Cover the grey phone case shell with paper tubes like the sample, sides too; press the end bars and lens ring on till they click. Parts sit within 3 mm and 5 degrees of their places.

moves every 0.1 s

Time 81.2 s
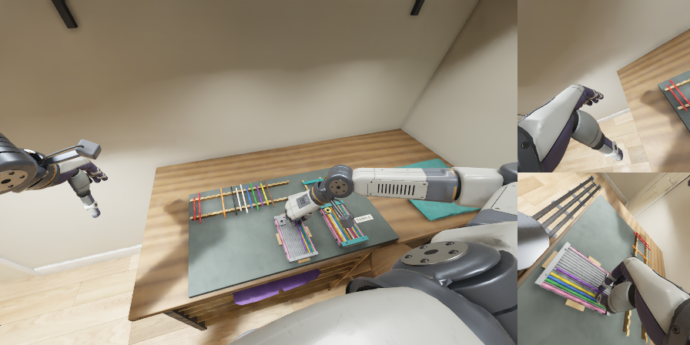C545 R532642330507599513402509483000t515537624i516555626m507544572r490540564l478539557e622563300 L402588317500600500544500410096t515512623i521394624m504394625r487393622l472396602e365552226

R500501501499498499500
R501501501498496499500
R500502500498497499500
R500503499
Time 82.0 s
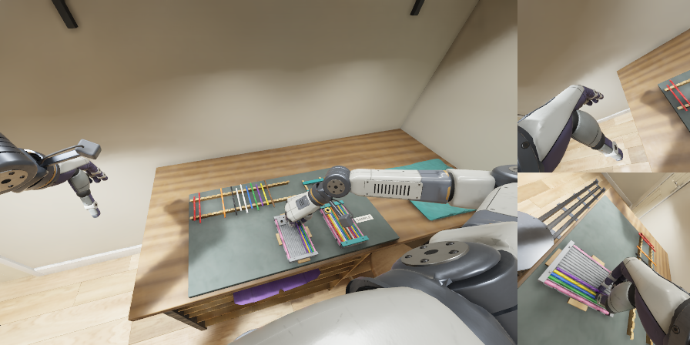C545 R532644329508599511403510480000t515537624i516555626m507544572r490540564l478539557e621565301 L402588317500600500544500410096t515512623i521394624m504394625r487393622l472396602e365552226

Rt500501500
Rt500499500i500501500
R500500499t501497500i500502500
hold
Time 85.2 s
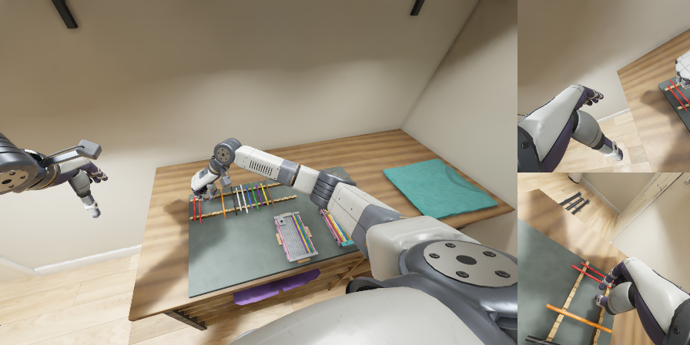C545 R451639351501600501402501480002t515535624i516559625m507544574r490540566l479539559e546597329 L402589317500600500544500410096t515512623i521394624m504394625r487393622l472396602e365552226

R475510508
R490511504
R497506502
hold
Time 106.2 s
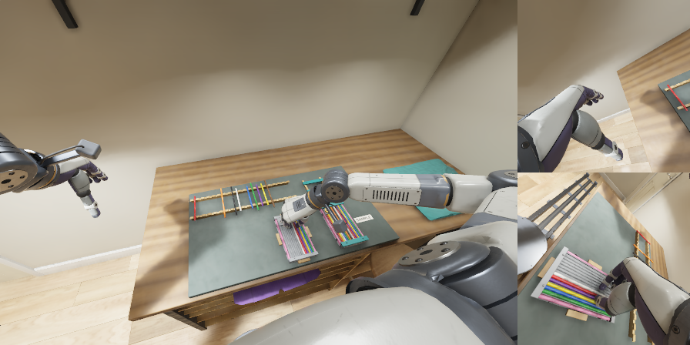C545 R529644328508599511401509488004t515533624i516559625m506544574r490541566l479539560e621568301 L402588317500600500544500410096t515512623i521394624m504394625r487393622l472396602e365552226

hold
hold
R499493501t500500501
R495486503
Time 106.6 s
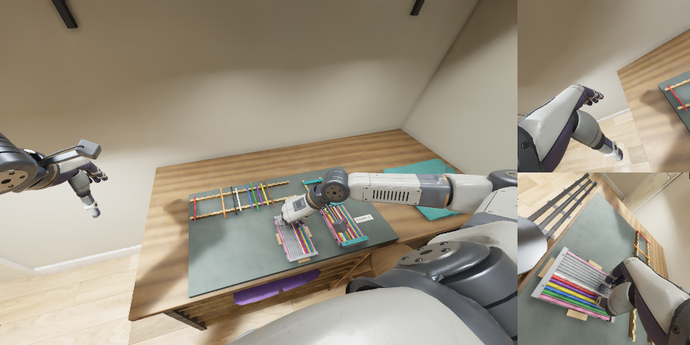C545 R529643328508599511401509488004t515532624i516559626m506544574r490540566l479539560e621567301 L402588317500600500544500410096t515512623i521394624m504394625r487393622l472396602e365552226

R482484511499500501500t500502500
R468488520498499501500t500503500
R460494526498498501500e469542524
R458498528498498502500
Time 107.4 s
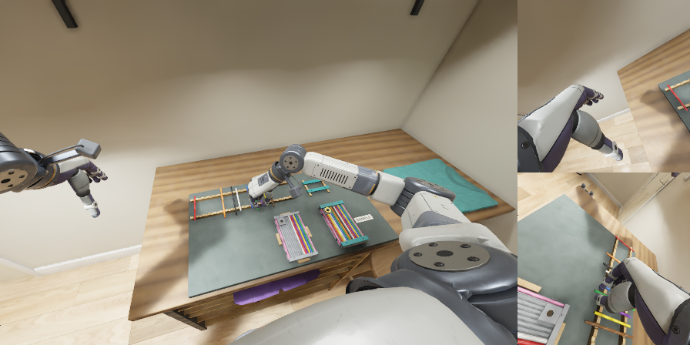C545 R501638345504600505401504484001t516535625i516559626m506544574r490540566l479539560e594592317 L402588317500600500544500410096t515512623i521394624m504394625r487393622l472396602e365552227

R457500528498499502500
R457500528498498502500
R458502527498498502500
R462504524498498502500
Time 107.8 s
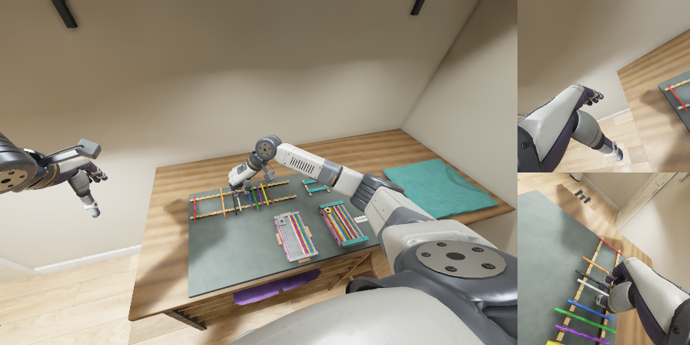C545 R480638358501600501402501481001t516535625i516559626m506544574r490540566l479539560e573596325 L402588317500600500544500410096t515512623i521394624m504394625r487393622l472396602e365552226

R473508517
R487511509
R497508503
R500503500
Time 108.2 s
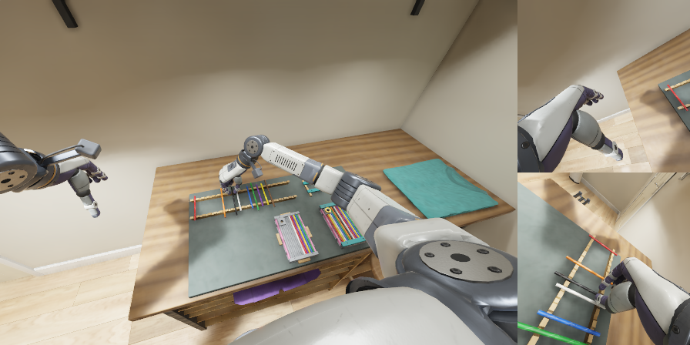C545 R473642363500600500402500480001t515535625i516559626m506544574r490540566l479539560e564597327 L402588317500600500544500410096t515512623i521394624m504394625r487393622l472396602e366552226

hold
hold
R499506500
R499510500
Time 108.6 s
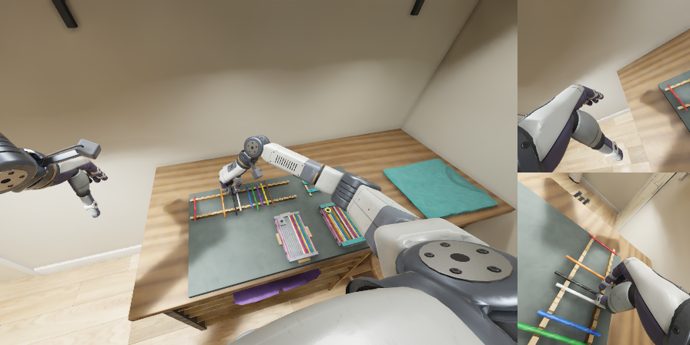C545 R472643363500600500402500480001t515535625i516559626m506544574r490540566l479539560e564598326 L402588317500600500544500410096t515512623i521394624m504394625r487393622l472396602e366552226

R500510500
R500507501
R500504500
R500502500
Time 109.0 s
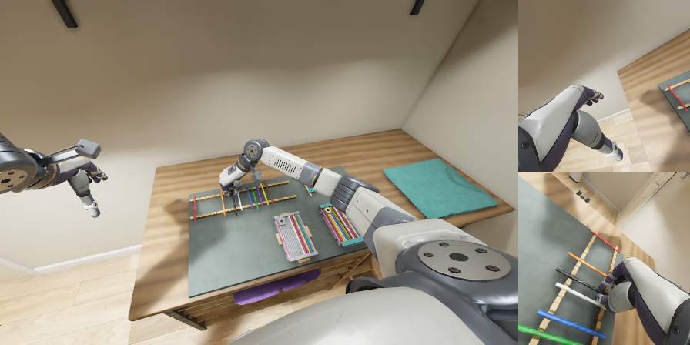C545 R472646363500600500402500480000t516536625i516559626m506544574r490540566l479539560e563599326 L402588317500600500544500410096t515512623i521394624m504394625r487393622l472396602e365552226

Rt500505500i501493500
hold
Rt500505500i501492499
Rt500502499
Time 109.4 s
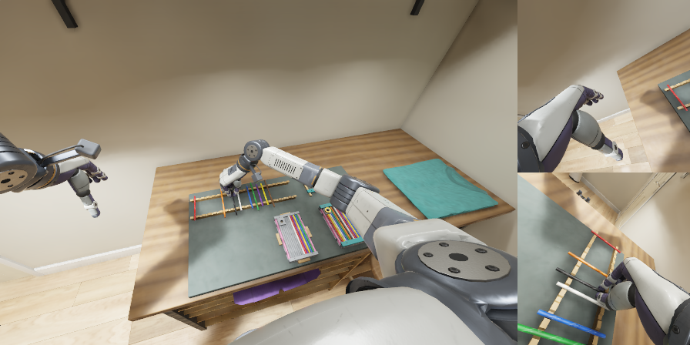C545 R472646363500600500402500480000t515538625i516555627m506544574r490540566l479539560e563599326 L402588317500600500544500410096t515512623i521394624m504394625r487393622l472396602e365552226

Rt500503498m500500499r500500499l500500499
Rm500500498r500501498
Rt500504499l500501498
Rm500500498
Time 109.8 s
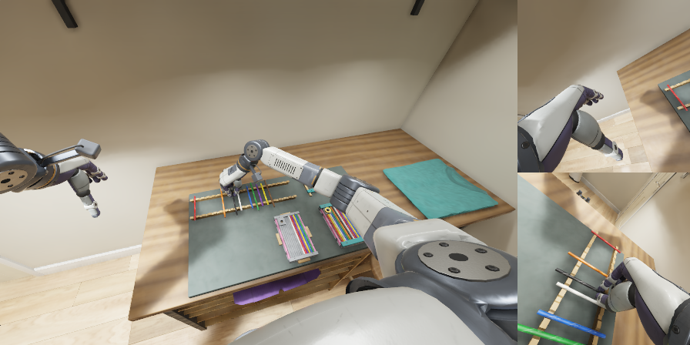C545 R472646363500600500402500480000t515537624i517554626m506544573r490540565l479539559e563599326 L402588317500600500544500410096t515512623i521394624m504394625r487393622l472396602e365552226

hold
hold
hold
R500492500
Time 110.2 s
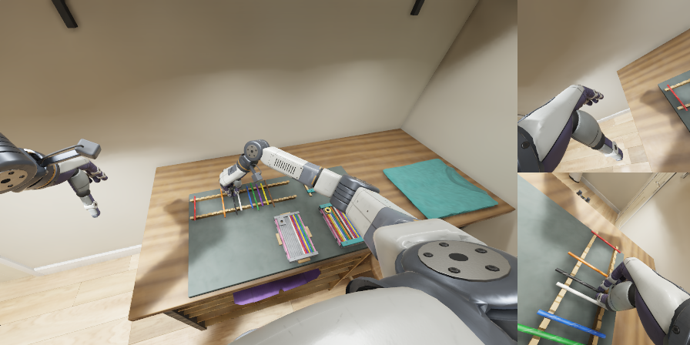C545 R472646363500600500402500480000t515537625i516554626m506544572r490541564l479540558e563599326 L402588317500600500544500410096t515512623i521394624m504394625r487393622l472396602e365552226

R503485498
R515481490501500499500
R528483482502501498500
R538489476502501498500
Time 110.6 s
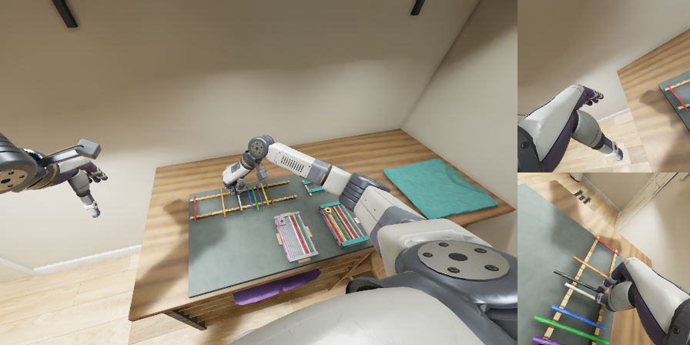C545 R478639359501600502402501480000t515537625i517554626m506544572r490541564l479540558e571597325 L402588317500600500544500410096t515512623i521394624m504394625r487393622l472396602e366552226

R542495473502501499500e549490485
R543499472503501499500
R543501472503500498500
R542501472502500498500
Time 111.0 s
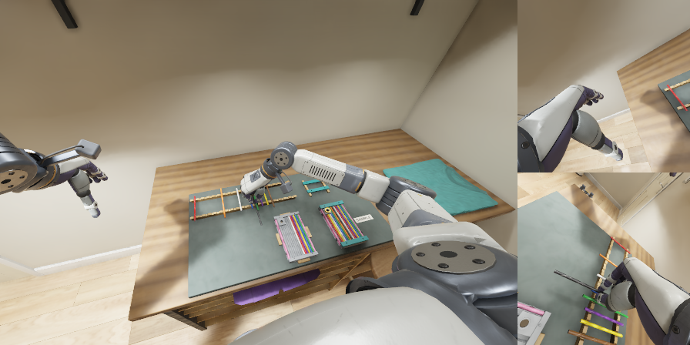C545 R497638348503600507402504482000t515537625i517554626m506544572r490541564l479540558e592592318 L402588317500600500544500410096t515512623i521394624m504394625r487393622l472396602e365552226

R542500472502501498500
R542500472503501498500
R542500472503501498500
R542501473503501498500
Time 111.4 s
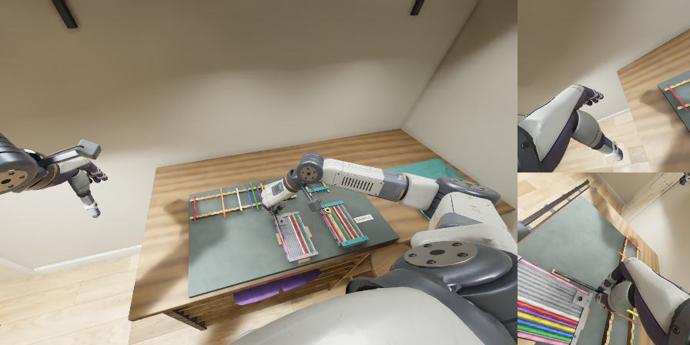C545 R515638336505599511402507483000t515537625i517554626m506544572r490541564l479540558e611581308 L402588317500600500544500410096t515512623i521394624m504394625r487393622l472396602e365552226

R538503475502501498500
R526508483501500499500
R514510491
R506508497
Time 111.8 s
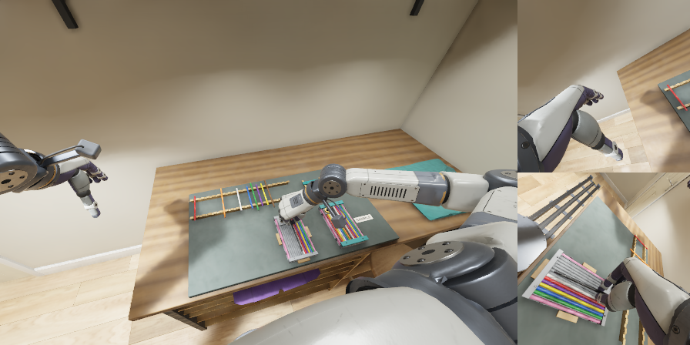C545 R527641329507599514402509484000t515537625i517554626m506544572r490541564l479540558e620568302 L402588317500600500544500410096t515512623i521394624m504394625r487393622l472396602e365552227

hold
hold
hold
R500500500499501500500
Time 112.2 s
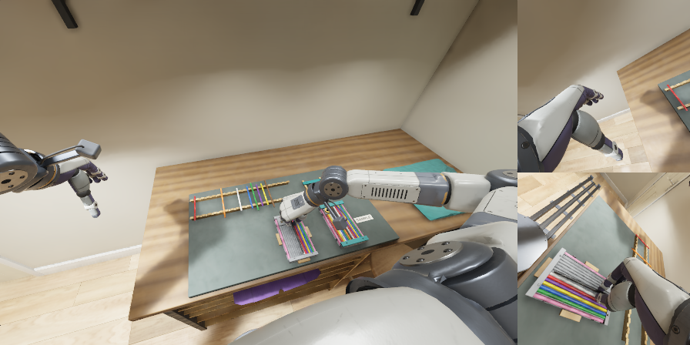C545 R527642329507599513402509484000t515537625i517554626m506544572r490541564l479540558e620568301 L402588317500600500544500410096t515512623i521394624m504394625r487393622l472396602e365552226

R500500501498503500500
R500502501
R500503500
R500505499
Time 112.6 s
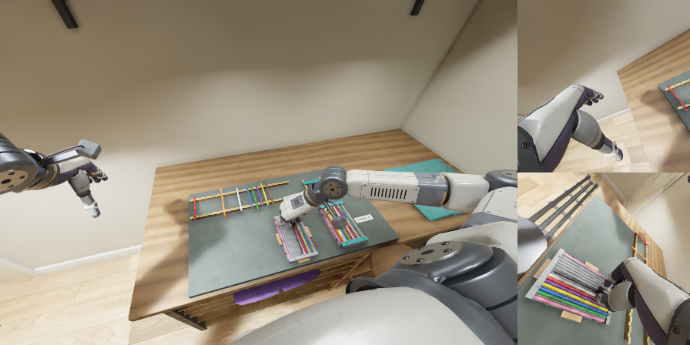C545 R527642329507599511401509486000t515537625i517554626m506544572r490541564l479540558e620569301 L402588317500600500544500410096t515512623i521394624m504394625r487393622l472396602e365552226

R500506498
R501505498501500500500
R502502497t500503499i500498499r500500499
Rt500501500i500499500r500500499
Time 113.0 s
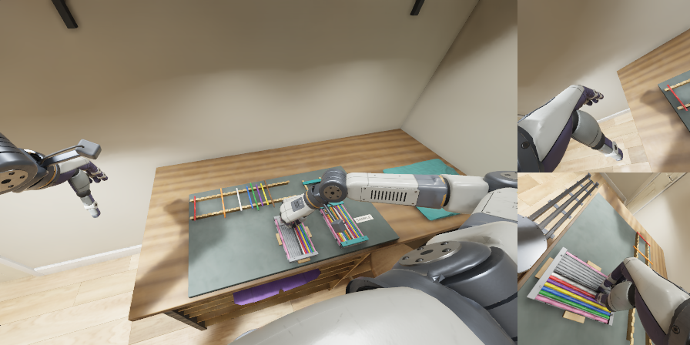C545 R528644328507599512401509487000t515537625i517554626m506544572r490541564l479540558e620569301 L402588317500600500544500410096t515512623i521394624m504394625r487393622l472396602e365552226

Rt500499500i500501500r500500501
Rt501497500i500504501r500500501
Rt500495499i499506500
Ri499509499m500500501r500500501l500500501
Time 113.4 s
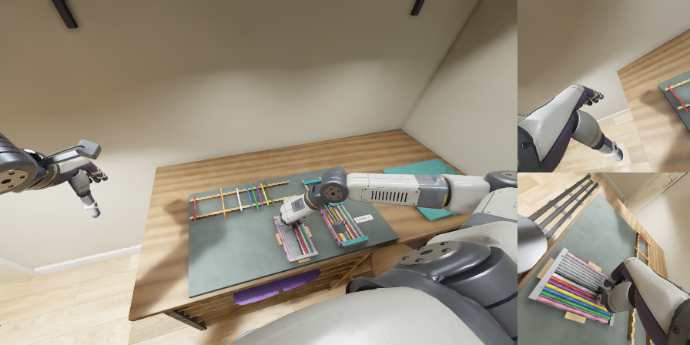C545 R528644328507599512401509487000t515535625i517554626m506544572r490541564l479540558e620568301 L402589317500600500544500410096t515512623i521394624m504394625r487393622l472396602e366552226

Ri499506499m500500502
Ri500503499
Rt501498500r500500501l500499501
Ri500499500m500500501
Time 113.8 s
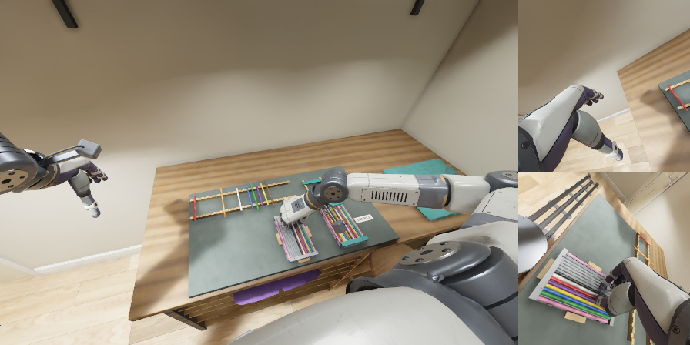C545 R528644328507599512401509487004t515533624i516560626m506544573r490541565l479540559e620568301 L402588317500600500544500410096t515512623i521394624m504394625r487393622l472396602e366552226

hold
Rt500499501
hold
R500499500
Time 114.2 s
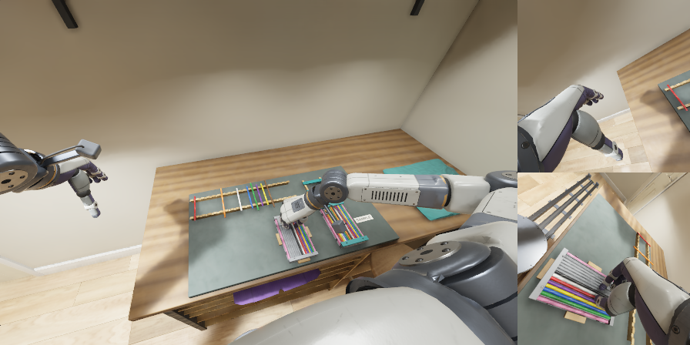C545 R528644328507599512401509487003t515533624i516559626m506544574r490541566l478539559e620568301 L402588317500600500544500410096t515512623i521394624m504394625r487393622l472396602e365552226

R498492501
R493486504
R478485512499500500500t500502500
R462489520498500501500t500503500
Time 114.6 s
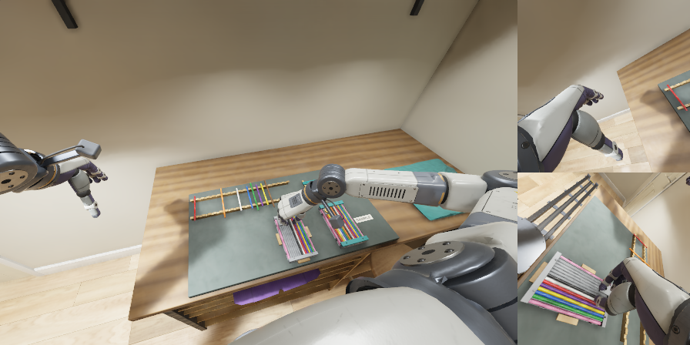C545 R524639330507599512401509487004t515532625i516559626m506544574r490541566l478539559e618572303 L402588317500600500544500410096t515512623i521394624m504394625r487393622l472396602e365552227

R453495524497499502500
R451499526497499502500
R451500526498498502500
R451500525498498501500
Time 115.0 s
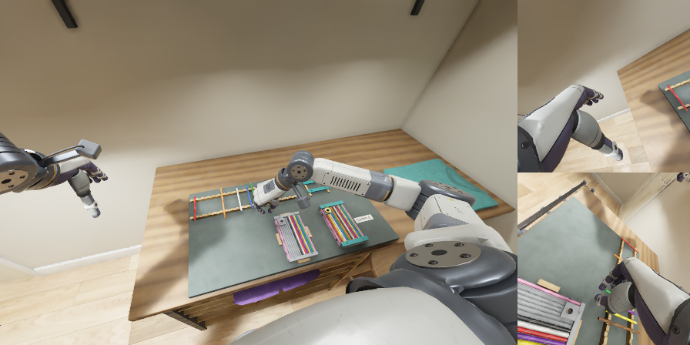C545 R503638340504600507401506484001t515535625i516559626m506544574r490541566l478539559e600590313 L402588317500600500544500410096t515512623i521394624m504394625r487393622l472396602e365552226

R452500525498499501500
R451500525498499502500e450513523
R450500525497499502500
R451500525497499502500
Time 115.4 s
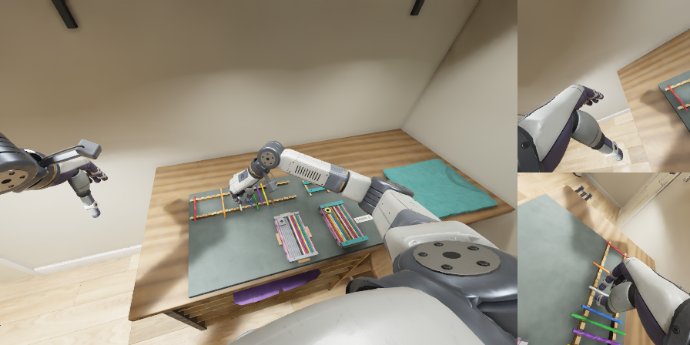C545 R485638349503600504402504482001t515535625i516559626m506544574r490541566l478539559e578597323 L402588317500600500544500410096t515512623i521394624m504394625r487393622l472396602e365552226

R453501525498499502500
R456503523498499502500
R469508516
R483512509
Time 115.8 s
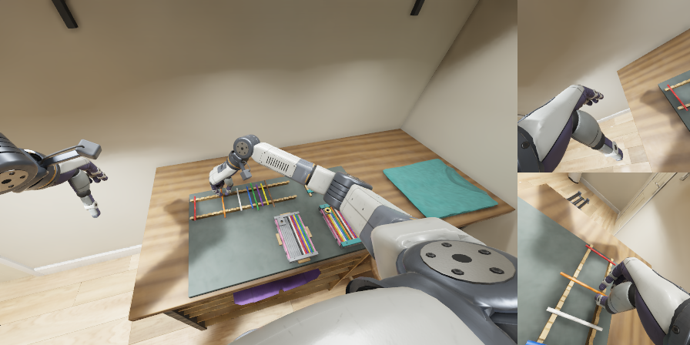C545 R465639358501600499402501481001t515535625i516559626m506544574r490541566l478539559e558598327 L402589317500600500544500410096t515512623i521394624m504394625r487393622l472396602e366552226

R495509504501500501500
R499503501
hold
hold
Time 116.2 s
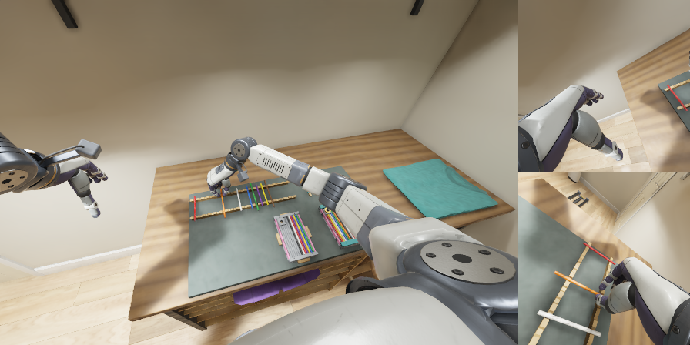C545 R462642360500600500402500480001t515535625i516559626m506544574r490541566l478539559e556599327 L402588317500600500544500410096t515512623i521394624m504394625r487393622l472396602e365552226

R500506500
R499510500500499500500
R499510500
R500507500
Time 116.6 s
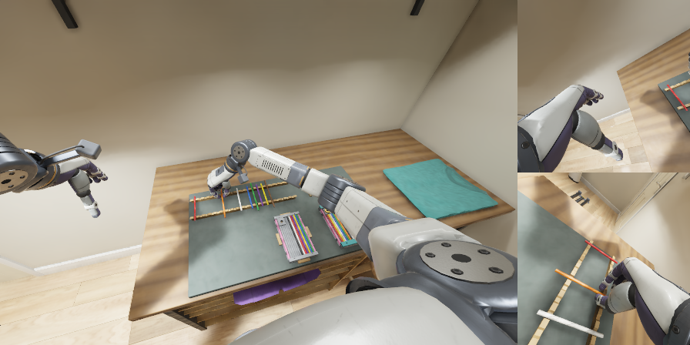C545 R462645360500600500402500480001t515535625i516559626m506544574r490541566l478539559e555600327 L402589317500600500544500410096t515512623i521394624m504394625r487393622l472396602e365552226

R500504500
R500502500
hold
Rt500505500i501495500
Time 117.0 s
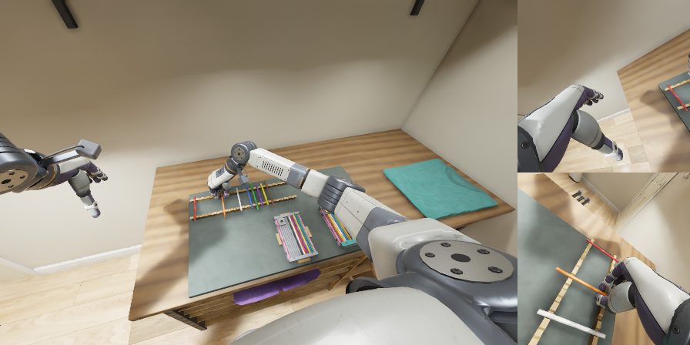C545 R462646360500600500402500480001t515535625i516559626m506544574r490541566l478539559e555600326 L402589317500600500544500410096t515512623i521394624m504394625r487393622l472396602e365552226

hold
Rt500505500i501495500
Rt500502499i500498499
Rt500503499i500497499m500500499r500500499
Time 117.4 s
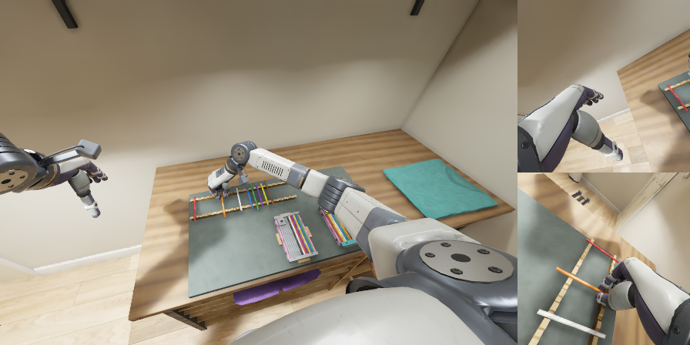C545 R462646360500600500402500480000t515538625i516556626m506544574r490541566l478539559e555600326 L402589317500600500544500410096t515512623i521394624m504394625r487393622l472396602e365552226

Rm500500498l501500499
Rr500500498
Rm500500498l500501498
hold
R500499500
R501491499
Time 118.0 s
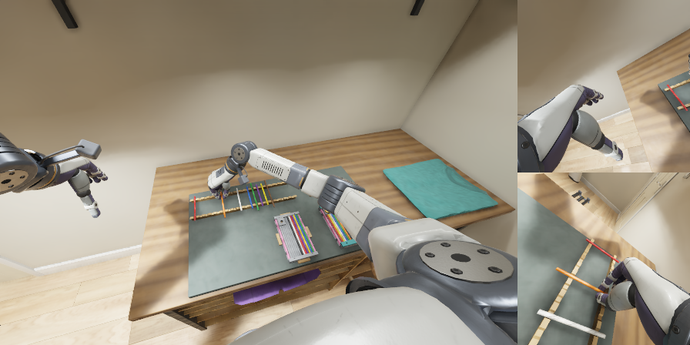C545 R462646360500600500402500480000t515538625i516555626m506544571r490541564l478540557e555600326 L402589317500600500544500410096t515512623i521394624m504394625r487393622l472396602e365552226

R504483498
R518481491501501499500
R535484482502501499500
R545490477503501499500
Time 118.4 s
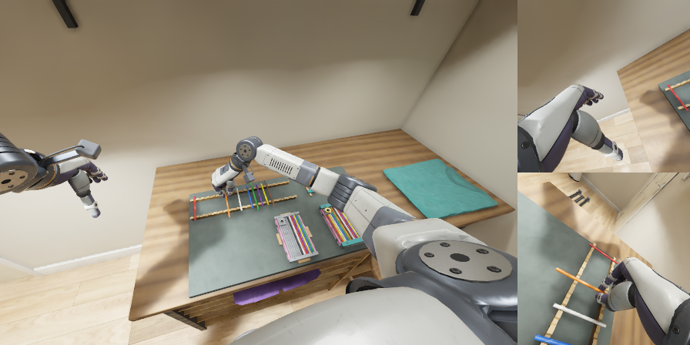C545 R468640357501600501402501480000t515538625i516555626m506544571r490541564l478540557e565599326 L402589317500600500544500410096t515512623i521394624m504394625r487393622l472396602e366552226

R548496475503501498500
R548500474502501498500
R548500474502500498500
R549500475502500498500e552481480
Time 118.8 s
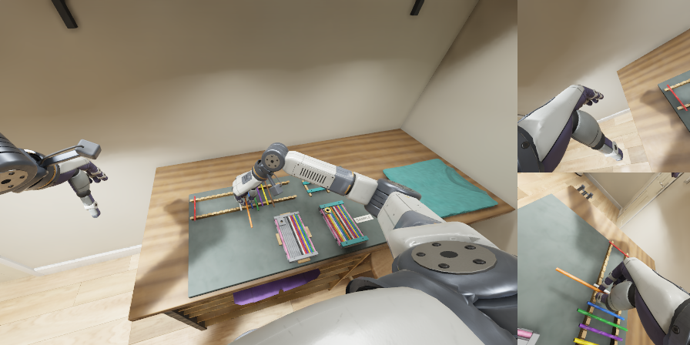C545 R490638346503600506402504482000t515538625i516555626m506544571r490541564l478540557e587596319 L402589317500600500544500410096t515512623i521394624m504394625r487393622l472396602e366552226

R549500475502501498500
R548500475502501498500
R548501474503501498500
R547502475503501498500
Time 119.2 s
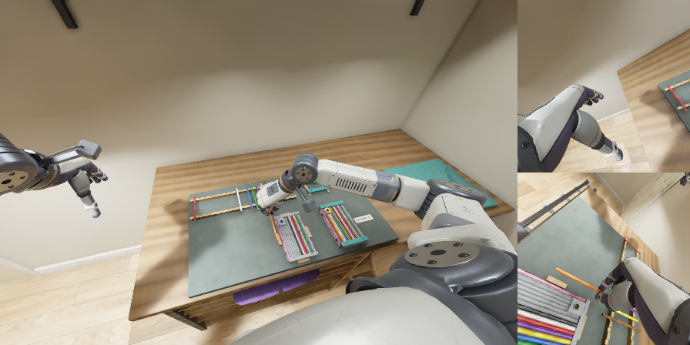C545 R509638337505599510402507483000t515538625i516555626m506544571r490541564l478540557e608584309 L402589317500600500544500410096t515512623i521394624m504394625r487393622l472396602e365552226

R544503477503501498500
R532507484
R519510491
R508508496
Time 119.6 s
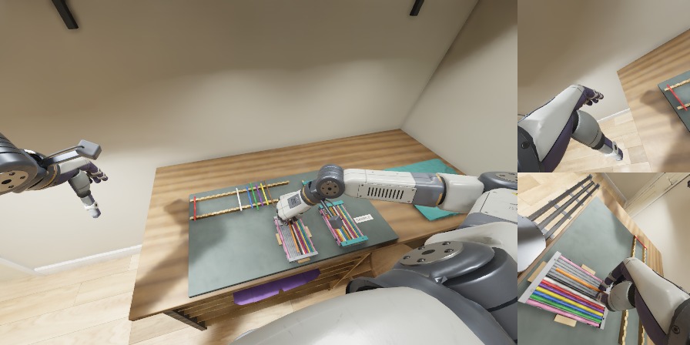C545 R525641329507599514402509485000t515538625i516555626m506544571r490541564l478540557e619570302 L402589317500600500544500410096t515512623i521394624m504394625r487393622l472396602e365552227

hold
hold
hold
R500500501499498500500
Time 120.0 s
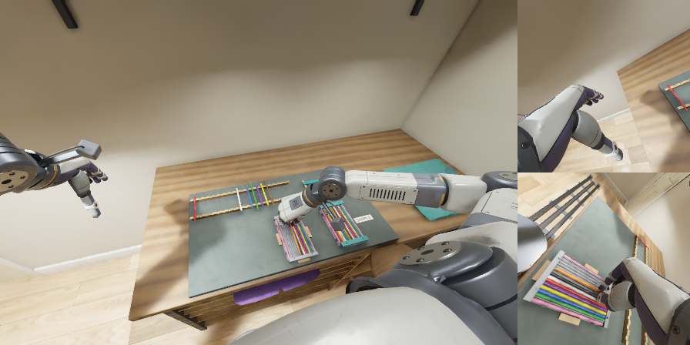C545 R526642328507599513402509484000t515538625i516555626m506544571r490541564l478540557e620570301 L402589317500600500544500410096t515512623i521394624m504394625r487393622l472396602e365552226

R500501501498497499500
R500502501
R500503500499500500500
R500505499
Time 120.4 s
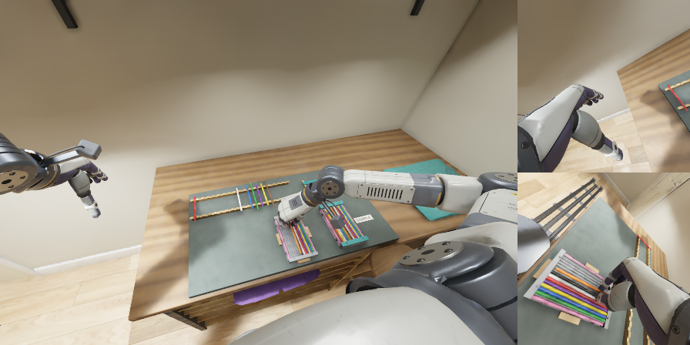C545 R526643328508599511402510482000t515538625i516555626m506544571r490541564l478540557e619571302 L402589317500600500544500410096t515512623i521394624m504394625r487393622l472396602e366552226

R500506498
R501504498
R501502497501500500500t500502499i500498499
Rt500501500i500499500
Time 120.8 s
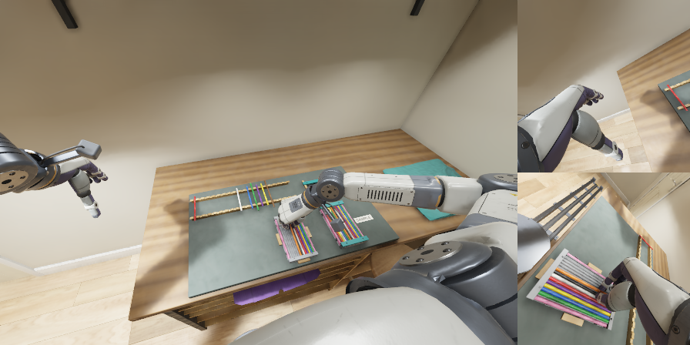C545 R526644327508599512402510482000t515538625i516555626m506544571r490541564l478540557e619571301 L402589317500600500544500410096t515512623i521394624m504394625r487393622l472396602e365552226

Rt500499500i500501500
Rt501497500i500503500
Rt501496500i500504500
hold
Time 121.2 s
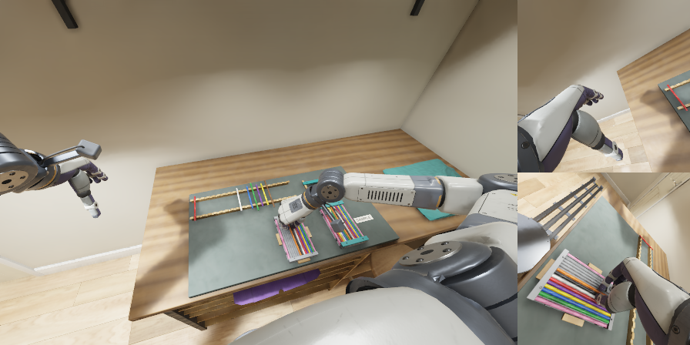C545 R526644327508599512402510482001t515535625i516558626m507544571r490541564l478540557e619571301 L402589317500600500544500410096t515512623i521394624m504394625r487393622l472396602e365552226

Rt500498500
Rt500498500
hold
hold
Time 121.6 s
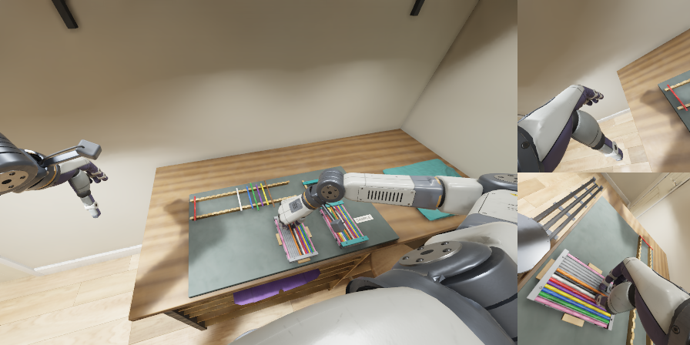C545 R526644327508599512402510482002t515535624i516560626m507544571r490541564l478540557e619571301 L402589317500600500544500410096t515512623i521394624m504394625r487393622l472396602e365552226

Rt500498501
hold
hold
hold
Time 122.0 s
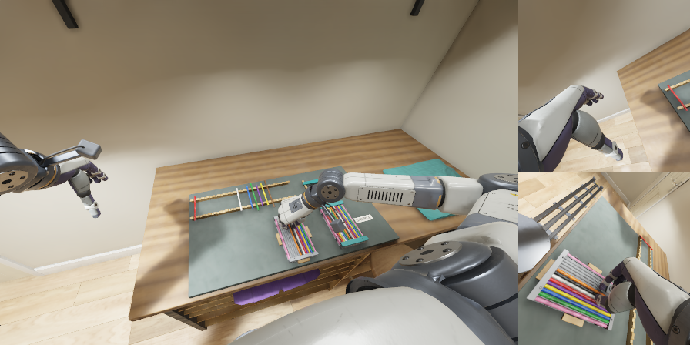C545 R526644327508599512402510482002t515535625i516560626m507544571r490541564l478540557e619571302 L402589317500600500544500410096t515512623i521394624m504394625r487393622l472396602e366552226

R500493501t500497500
R497487504
R487485516499500501500t500499500m500500501r500500501l500500501
R477488528497500502500t500502500i500499500m500500502
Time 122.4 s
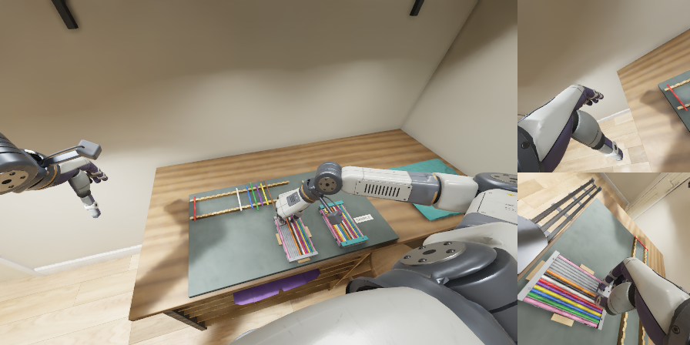C545 R523639332507599511402509482004t515532625i516560626m507544572r490541564l478540558e618572303 L402589317500600500544500410096t515512623i521394624m504394625r487393622l472396602e365552227

R471493537497500502500r500500502
R469498539497499502500m500500502l500500501
R468500539497499502500
R469500539497500502500
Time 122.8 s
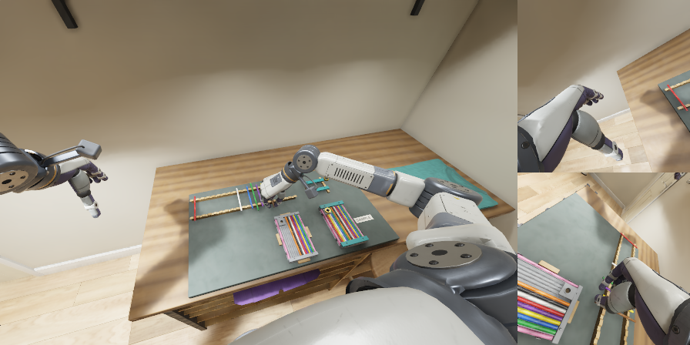C545 R510638347504600506402505481002t515534625i516559626m507544574r490541566l478540559e604587312 L402589317500600500544500410096t515512623i521394624m504394625r487393622l472396602e365552226

R469499539497500502500
R469500539497500502500l501499501
R470502538497500502500
R473505534497500502500
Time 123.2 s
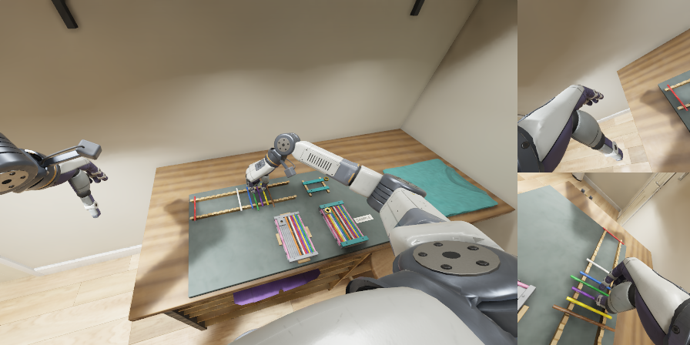C545 R496639363501600500402501480002t515534625i516559626m507544574r490541566l479539560e586594321 L402589317500600500544500410096t515512623i521394624m504394625r487393622l472396602e366552226

R482509523
R491511512
R497507504
hold
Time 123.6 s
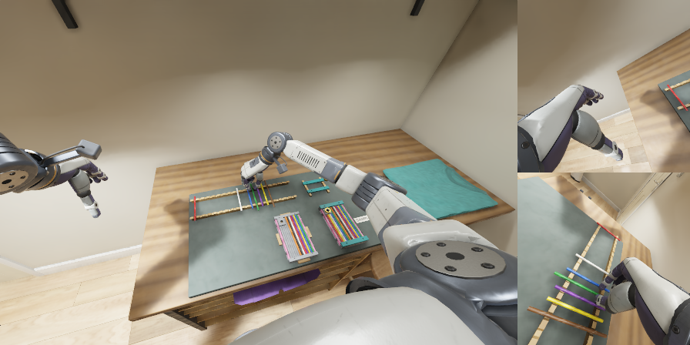C545 R492642368501600500402500480002t515534625i516559626m507544574r490541566l479539560e577596324 L402589317500600500544500410096t515512623i521394624m504394625r487393622l472396602e365552226

hold
hold
R501506500
R501511500500499501500
